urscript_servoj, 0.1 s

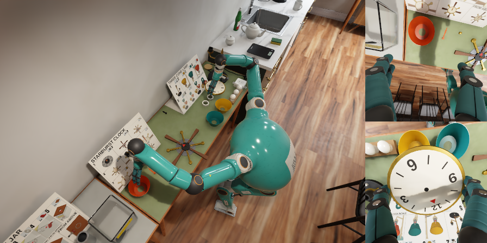R joints 136 98 -69 115 120 -110 -25, 403 -306 241, 1 1 -100, 19 98 1, 126, tips 0 -81 142, 12 79 143, -12 80 143. L joints 157 89 -103 63 -74 114 -84, 519 481 291, 0 0 -100, 0 -100 0, 126, tips 0 75 145, 12 -74 147, -12 -74 147. Torso joints 324. Base. Camera 147 806 1298, 26 -55 -80, -91 -42 0
servoj([2.3822, 1.7081, -1.2059, 2.0009, 2.1005, -1.9164, -0.4402]) # right
rq_move(0) # right
set_thumb([0.000, -0.081, 0.142]) # right
set_index([0.012, 0.079, 0.143]) # right
set_middle([-0.012, 0.080, 0.143]) # right
servoj([2.7380, 1.5455, -1.8025, 1.1004, -1.2830, 1.9857, -1.4670]) # left
rq_move(0) # left
set_thumb([0.000, 0.075, 0.145]) # left
set_index([0.012, -0.074, 0.147]) # left
set_middle([-0.012, -0.074, 0.147]) # left
set_torso([0.324])
set_base([0.000, 0.000, 0.0000])

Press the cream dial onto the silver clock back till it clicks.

servoj([2.3825, 1.7091, -1.2055, 2.0004, 2.1007, -1.9169, -0.4412]) # right
set_thumb([0.000, -0.061, 0.149]) # right
set_index([0.012, 0.065, 0.149]) # right
set_middle([-0.012, 0.062, 0.148]) # right
servoj([2.7385, 1.5454, -1.8024, 1.1016, -1.2829, 1.9860, -1.4658]) # left
set_base([0.001, 0.032, 0.0048])
